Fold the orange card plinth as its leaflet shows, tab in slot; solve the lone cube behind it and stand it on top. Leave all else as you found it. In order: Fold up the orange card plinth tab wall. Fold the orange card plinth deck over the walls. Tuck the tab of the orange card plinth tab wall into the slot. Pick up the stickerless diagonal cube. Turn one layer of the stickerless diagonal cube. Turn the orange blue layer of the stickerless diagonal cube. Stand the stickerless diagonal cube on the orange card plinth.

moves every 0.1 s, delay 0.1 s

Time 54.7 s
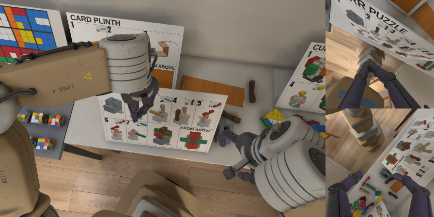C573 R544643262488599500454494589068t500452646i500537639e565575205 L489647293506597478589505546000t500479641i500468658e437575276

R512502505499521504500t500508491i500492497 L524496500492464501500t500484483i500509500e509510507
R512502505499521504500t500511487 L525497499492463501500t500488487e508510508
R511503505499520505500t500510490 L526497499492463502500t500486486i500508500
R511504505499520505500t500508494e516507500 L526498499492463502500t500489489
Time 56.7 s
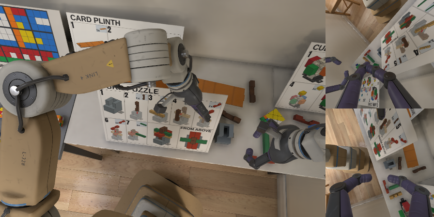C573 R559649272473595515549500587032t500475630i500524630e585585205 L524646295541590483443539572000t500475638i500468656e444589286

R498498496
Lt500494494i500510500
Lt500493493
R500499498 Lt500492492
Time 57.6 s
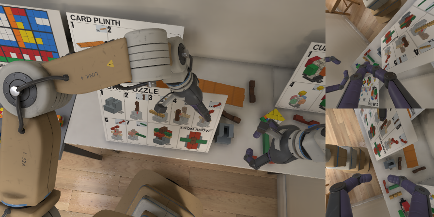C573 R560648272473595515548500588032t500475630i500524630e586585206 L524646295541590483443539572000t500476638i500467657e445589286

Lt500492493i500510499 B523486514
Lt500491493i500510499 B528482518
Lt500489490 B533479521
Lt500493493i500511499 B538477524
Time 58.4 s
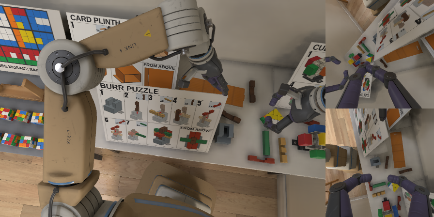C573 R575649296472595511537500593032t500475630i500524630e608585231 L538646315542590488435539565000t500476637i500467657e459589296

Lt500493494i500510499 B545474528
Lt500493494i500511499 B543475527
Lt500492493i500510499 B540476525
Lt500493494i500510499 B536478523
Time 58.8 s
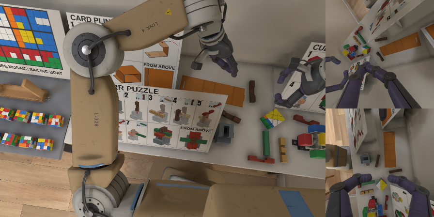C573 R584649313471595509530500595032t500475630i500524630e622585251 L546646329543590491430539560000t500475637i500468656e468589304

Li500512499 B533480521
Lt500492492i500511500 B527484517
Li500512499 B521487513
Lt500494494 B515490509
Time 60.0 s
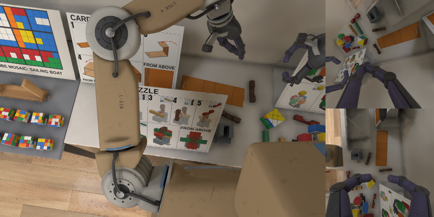C573 R591649329470595507523500597032t500475630i500524630e635585272 L551646342544590494426540555000t500475637i500467657e476589312

Lt500493494i500511499
Li500512498
Lt500494495i500511499
R500500498 Lt500492494i500513498
R500508498 L500508499t500493494i500511500
R500519499500500499500 L501520499501501500500t500491491
R500533500500500498500 L501535500502502500500t500494494i500511500
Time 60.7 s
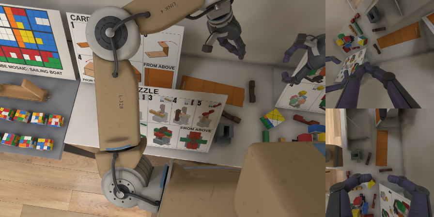C573 R591650328470595507523500597032t500475630i500524630e635586272 L551647342544590494426539555000t500474637i500467656e476590312

R500543501500500497500 L502544501502503500500t500493493
R499549500499500497500 L501550501502503500500t500495495i500513499
R499551500499500497500 L501552501503503500500t500493494i500511499
R499549500500500497500e498525511 L501551501503502500500i500512499
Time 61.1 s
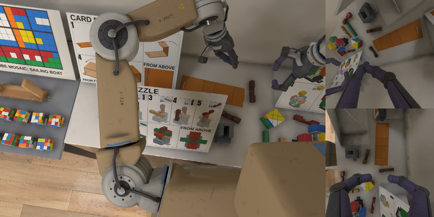C573 R591667329474596506523500597032t500475630i500524631e637595277 L552664343543590495428538558000t500474637i500466656e474600317

R500549500500500497500 L501551501503502500500t500494495i500511499
R501548500500500497500 L501550501502503500500
R500548500500500498500 L501550501502503499500t500493493e505528505
R500549500500500497500 L502550501503503499500t500495495
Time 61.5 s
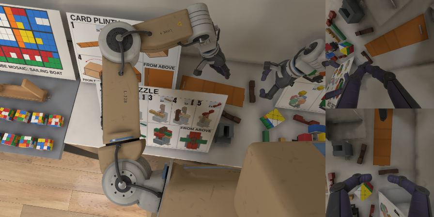C573 R591687330478597505523500597032t500475630i500524631e636606281 L552686344543590496430536562000t500474637i500467656e475612320

R500547501500501497500 L502548501503502500500t500494494
R500543500 L501544500503502500500t500493494
R500535500500500498500 L501537500502502500500
R500525499 L501526500502501500500t500493493i500511500
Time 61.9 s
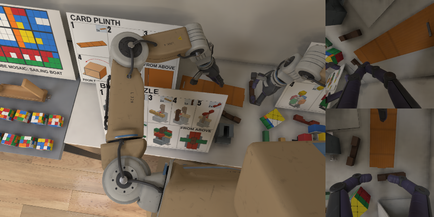C573 R591707331481598504524501597032t500475630i500524631e632618285 L553707345543590497433534566000t500474636i500467656e477624321

R500518499501500499500 L501519500t500495495
R501510499 L500510500501500500500t500494494i500511500
Lt500493494i500513499
Lt500492493i500511499
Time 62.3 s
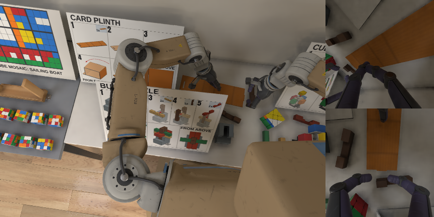C573 R591716331483598504523500597032t500475630i500524631e630624285 L553716345543590497434533567000t500475637i500467657e479629321

R500498498 Lt500494495i500512499
Lt500493494i500510499
Li500511499
L500498498t500492494i500512498
R501498499 L500497497t500494496i500511499
Lt500494495
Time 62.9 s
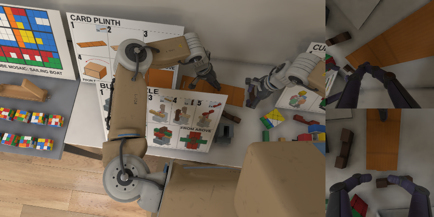C573 R591716331483598504524500597032t500475630i500524631e630624285 L553716345543590498434533567000t500474637i500467656e479629321

Lt500494494
L500498499
Li500511500
L501500499
R500500499 L501507499
R500501499 L501514499
R500502498 L500515499i500513499
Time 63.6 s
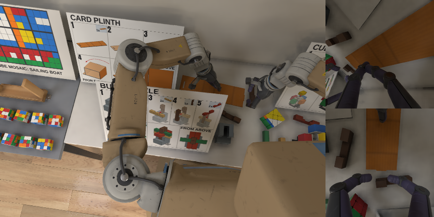C573 R591716331483598504524500597032t500475630i500524631e630624285 L553716345543590498434533567000t500474636i500466656e479630321

R500503498 L500512498t500494495i500512499
R500504498 L500508499
R500504498 L500507498t500493494
R500503498 L497503497t500491492i500513498
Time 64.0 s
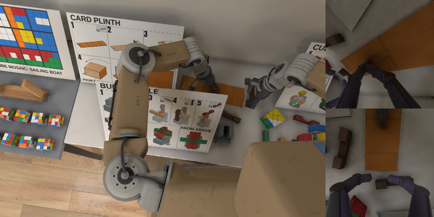C573 R591718331483598504524500597032t500475630i500524631e629625286 L553722345543590497434533567000t500474637i500467656e480633321

R500503499 L494503496t500493495i500515498
R500502499 L492502496t500494495i500518498
R500502499 L491502496t500496497i500521498
L493504497i500524497
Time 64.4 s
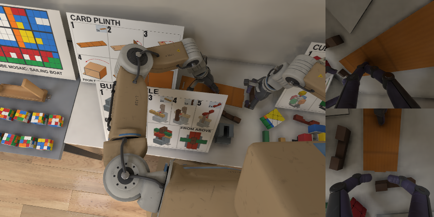C573 R591720331483598504524500597032t500475630i500524631e629627286 L552722345544590497434534567000t500472636i500465656e478634321

R499500498 L496505497i500527496
Li500529496
Lt500496496i500532495
L497505498i500534494
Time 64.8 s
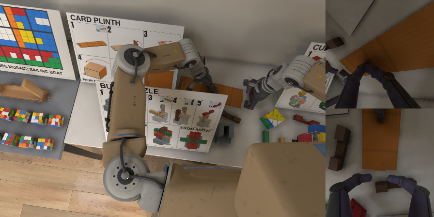C573 R590720331483598504524500597032t500475630i500524631e628627286 L551723344545589497434535567000t500473637i500466656e477634321

Li500534494
R501500499 Li500533495
R501504498 Lt500495495i500531495
R501508497e499511500 Li500530496
R501510497e498514501 L497506498
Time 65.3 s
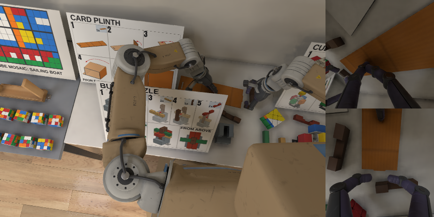C573 R591722331483598504523500597032t500475630i500524631e628628286 L551722344545589497434535567000t500474637i500466656e477634321

R501508498e497512501
R500506499 Li500530495
R499504499 Li500531495
R498502499 Li500530495
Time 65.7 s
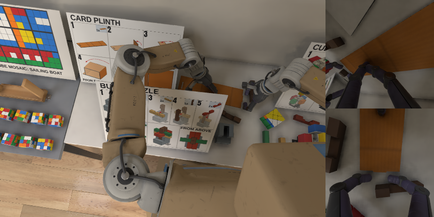C573 R591725331483598504524500597032t500475630i500524631e628632285 L551722344545589497435535567000t500475637i500466657e477634321

R496500500 Li500531494
R495500500 Lt500494495i500530495
R496500500 Li500531494
R496500499i500500501
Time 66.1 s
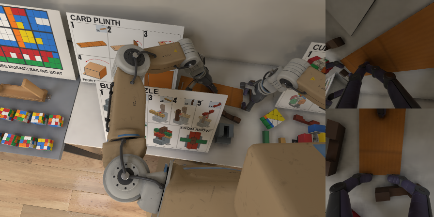C573 R589726331483598504524500597032t500476630i500524630e626633286 L551722344545589497435536567000t500475637i500467657e477634321

R496499499 Li500529494
R496496499 Li500530494
R496493499 Li500529495
R496489500500500502500
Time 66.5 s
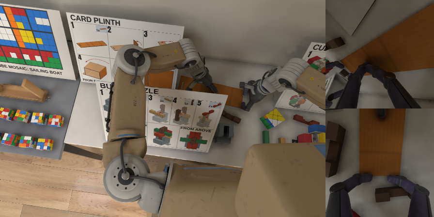C573 R589725331483598504524500597031t500476630i500524630e625633286 L551722344545589497435536567000t500474637i500467656e477634321

R495487500501500504500i500501501
R493486500502500506500 Li500529496
R491485500502500508500t500499500 Lt500494494
R492487501502500510500
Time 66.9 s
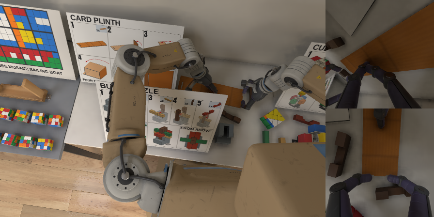C573 R587721332477597506524499597032t500476630i500524631e629631285 L551722344545589497435536567000t500474637i500467656e477634321

R491489501502500511500i500500499 Li500531495
R489491501503500511500
R487493501502500510500t500501500 Lt500494495i500529495
R485497501501500507500 Lt500492493i500530495
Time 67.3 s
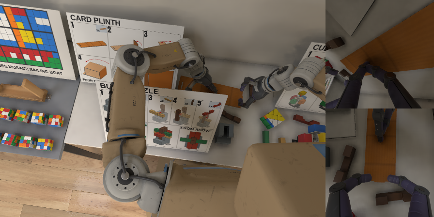C573 R582717333464593509524500597033t500475630i500524631e636631284 L551722344545589497435536567000t500475637i500467657e477634321

R482500500501500504500 Lt500492494i500529495
R479503498 Lt500493495
R479505499 Lt500494495
R479507500 Lt500492493i500529494
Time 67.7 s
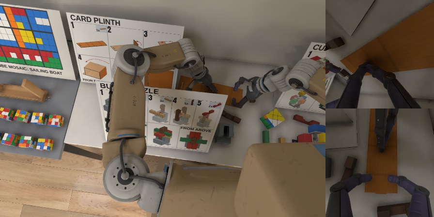C573 R574718333459591510524500597032t500476630i500524630e634634284 L551722344545589497435536567000t500475637i500467657e477634321

R482510501 Lt500494495i500529495
R485513501 Lt500494494i500531495
R489513501 Li500529495
Li500529496
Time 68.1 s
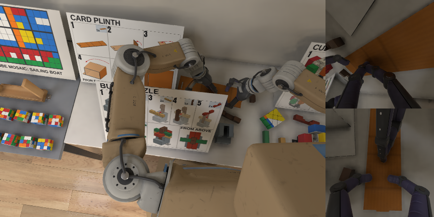C573 R567723334459591510524500597032t500476630i500524630e626637285 L551722344545589497435536567000t500475637i500467656e477634321

R500499499 Li500530495
R507488497500500497500 Lt500494495i500531495
R513482496499500494500 Li500529495
R519482494498500493500e504480503
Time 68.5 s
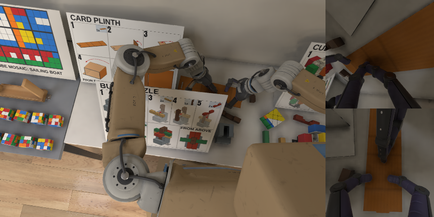C573 R568721334461592510524500597032t500476630i500524630e625637285 L551722344545589497435536567000t500475637i500467657e477634321

R525487493498500493500 L500505498t500492493i500531494
R533495492498500493500 L505503496t500493494i500529495
R538502492498500492500 L511501495t500493495i500529494
R535504493498500492500 L518501494502500502500t500494495i500528495e519498500
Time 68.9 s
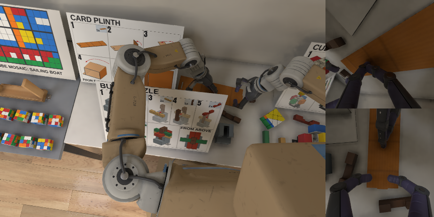C573 R579718331471595507524500597032t500476630i500524630e629631285 L552722344544590497434535567000t500475637i500469656e478634321

R528503495498500493500 L521501493t500492493
R520505496498500494500 L520502493t500493494i500524497
R512508497499500495500 L515500494i500514500
R504510497499500496500 L507495496t500493493i500513500
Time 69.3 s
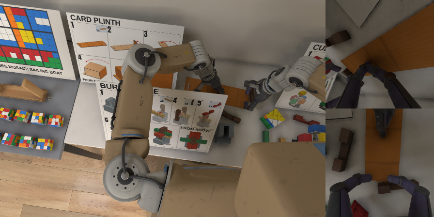C573 R590721330480598505524500597032t500476630i500524630e632630285 L560722342544590497434534567000t500476638i500469656e484634321

R500510498 L501490498i500512500
R499509498500500498500 L495486500t500493493i500510500
R499507498 L490486501i500509499
L482490501500500501500t500492493
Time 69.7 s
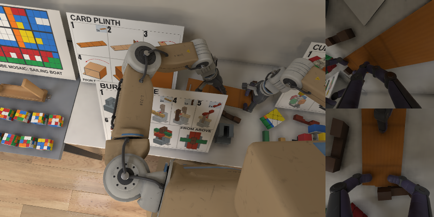C573 R591725330483599504524500597032t500476630i500524630e630632285 L559719342543590498434533567000t500476637i500466657e484632321

L477497501500500502500
Ri500500501 L476505502t500491493i500511499
Rt500499501 L479510502t500494495i500511499
L487512500t500493495
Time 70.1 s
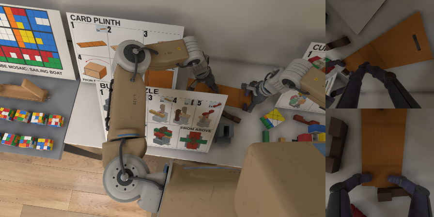C573 R590725330484599504524500597031t500476630i500524630e629633285 L551718343542591498433532567000t500474637i500466657e478630321

L494511499t500493494i500512498
L499509499i500511499
L500507499t500494495i500511499
Lt500494495i500514499
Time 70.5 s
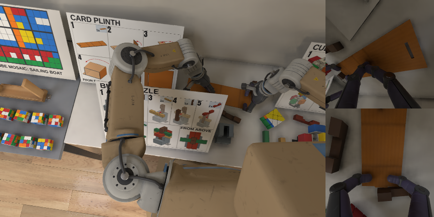C573 R591725330484599504524500597031t500476630i500524630e629633285 L548722343542591498434533567000t500473636i500466656e475633321

Ri500501502 Li500517498
Li500520498
L501505498501500502500i500523497
R500500498t500499501 Li500525496
R499498499 Lt500494496i500528496
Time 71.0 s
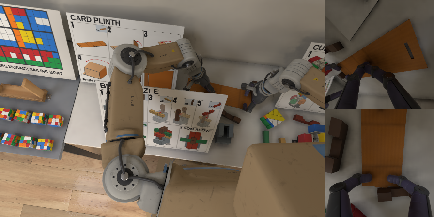C573 R590725330484599504524499597031t500476630i500523630e629633285 L548722344543590497434534567000t500473636i500466656e475633321

R499495499 L499504499i500530495
R498491499 L494502500i500532494
R499488499i500500499 L490500501t500495495i500534494
R499487499t500500499 L485499501i500533495
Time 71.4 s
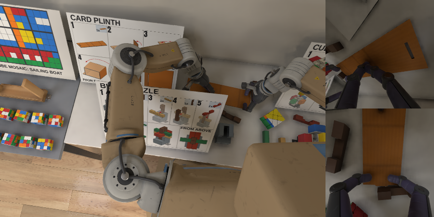C573 R590723330484599504524500597033t500475631i500525632e629632285 L547722344543590497434534567000t500473637i500467656e475633321

R499487499 L483500502t500494494i500531495
R499487499500499500500 L484501501i500515499
R500488500 L488499501t500493493i500511500
R501490500 L493494499t500493493i500510500
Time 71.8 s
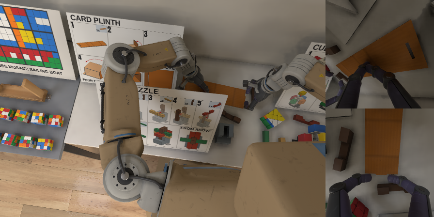C573 R590718330484599504523500597033t500475630i500524631e629629285 L542722345542591498434533567000t500474637i500467656e470632320

R501492499 L499489499i500512500
R501493498 L505486497i500511499
R502495498 L512489495500499500500i500512499e510492502
L519494495500499499500
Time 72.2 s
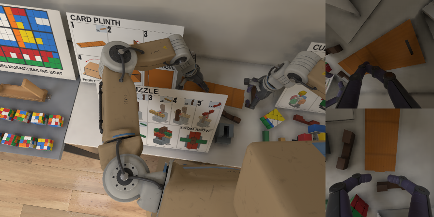C573 R590716331483599504523500597033t500475630i500524631e630627285 L541718345542591498433532567000t500474637i500466657e469630320

L523498496t500493494
L522504496500500499500t500495495i500511499
L517508497t500493494i500512498
L511510497t500493495i500511499
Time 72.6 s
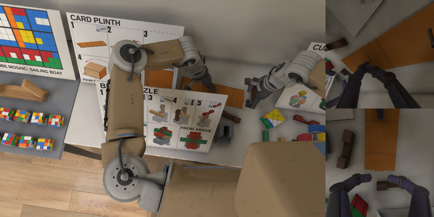C573 R590715331483599504523500597033t500475630i500524631e630627285 L550719344543590498433533567000t500474637i500467656e475630321

L505510498t500494495
L501508499
L500507499t500494494
Lt500495496i500514499
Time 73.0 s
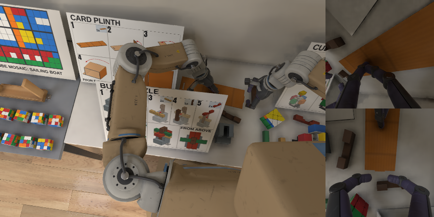C573 R590715331483599504523500597033t500475630i500524631e630627285 L552722344544590498434534567000t500473636i500465656e478633321

L500506498i500517498
Li500520498
Li500523497
R502501498 Li500526497
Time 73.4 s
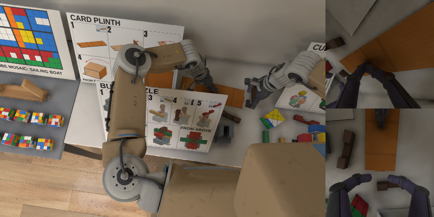C573 R590715331483599504523500597033t500475630i500524631e630627285 L552723344545589497434535567000t500473636i500465656e478634321

R506510498e500504500 Li500528496
R509518498 Li500530495
R506520499500501499500 Li500533494
R502518499 Li500534494
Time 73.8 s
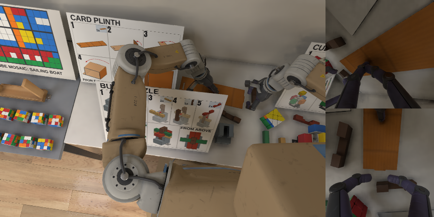C573 R592721330484599504523500597033t500475630i500524631e630629285 L552722343545589497434535567000t500473637i500466656e478634321

R500513499500500498500 Li500533495
R499508499500500498500 Lt500495495i500531495
R497503499 Li500530496
R496501500500500499500 Lt500495494
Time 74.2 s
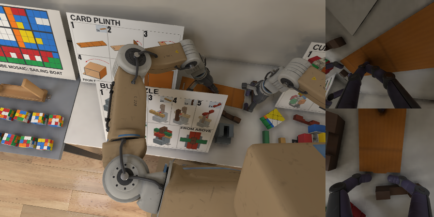C573 R592726331486599504523500597032t500475630i500524630e627633285 L552722343545589497435535567000t500474637i500467656e478634321

R495500500 Li500529496
R494500500t500500501 Li500530495
R494500500 Li500529495
R493499500
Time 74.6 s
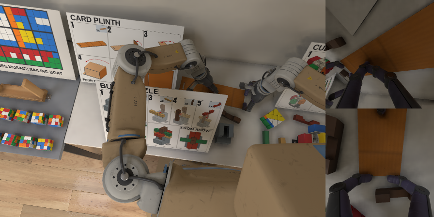C573 R591726331487599503523500597031t500475629i500523630e624633286 L552722343545589497435535567000t500476637i500468657e478634321

R493497500500500502500 Lt500492494
R493494500501500503500t500500501i500501502
R493491500501500504500t500500501 Lt500491493i500529495
R493488500502500506500 Lt500492493i500528496
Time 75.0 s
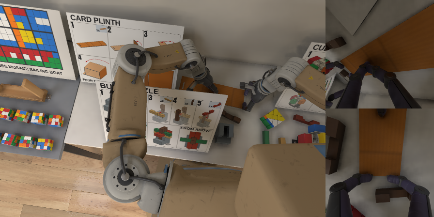C573 R590725331485599504523500597031t500476630i500523631e624633286 L552722343545589497435535567000t500475637i500469657e478634321

R491487501502500507500i500502501 Lt500493493
R490487501501500507500 Lt500492492i500529496
R491491501501500505500
R492495500 L500507498t500492493i500527496
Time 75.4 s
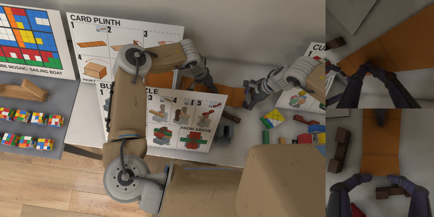C573 R589721331478597505523500597031t500476630i500524631e630631285 L552722344545589497434535567000t500476637i500469657e478634321

Lt500492493
Lt500491492i500528495
hold
Rt500499501 Lt500492494
R493498500500500502500i500502501
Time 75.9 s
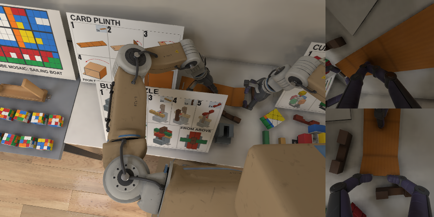C573 R589720331477597506523500597031t500476630i500524630e631631285 L552722343545589497434535567000t500476638i500469657e478634321

R489494501501500506500 Lt500491493i500527495
R486491502502501511500 Lt500493493
R483491503503501513500t500499501 Lt500492493i500527496
R481494503503500512500 Lt500491491i500528496
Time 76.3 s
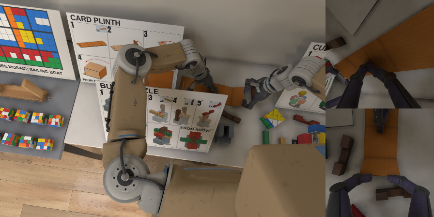C573 R587718332470595507524500597031t500476629i500524630e635631284 L552722343545589497434535567000t500476638i500469657e478634321

R478498501502500508500 Lt500493493i500527496
R476504500501500504500i500503503 Lt500491491i500527497
R475509499i500501502e483505504 Lt500491492i500527496
R475514498t500501501i500496501 Lt500490491i500526496
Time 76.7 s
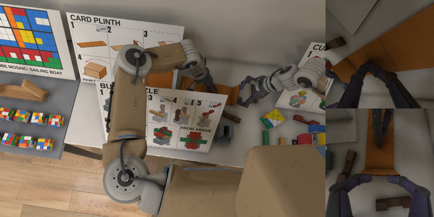C573 R580715333459591511524499597032t500476628i500525628e637633283 L552722343545589497434535567000t500477638i500469657e478634321

R478518497t500503501i500492500 Lt500491493i500526495
R480511500t500504499i500492498
R484512500t500502500i500496499 Lt500490493
R488513500t500497502i500505502 Li500528495
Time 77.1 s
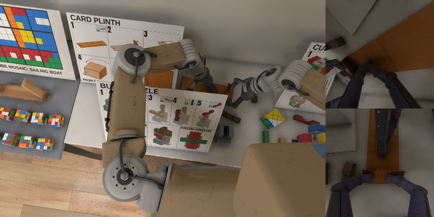C573 R571720334460591510524500597023t500479628i500519629e629636285 L552722344545589497435536567000t500476638i500469657e478634321

R494508500t500494503i500507503 Lt500493494
Lt500493493
R501500499t500495502i500505502 Lt500491491
Rt500495502 Lt500493493i500528496
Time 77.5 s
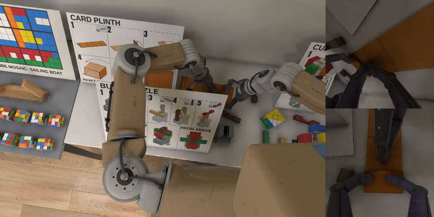C573 R567724334459591510524500597028t500477629i500521630e625638285 L552722344545589497434535567000t500476638i500468657e478634321

Ri500504502 Lt500492493
R502498498i500504502
R507490497499500497500t500497502i500504502 Lt500491492i500527495
R513483495499500494500 Lt500493494i500528495
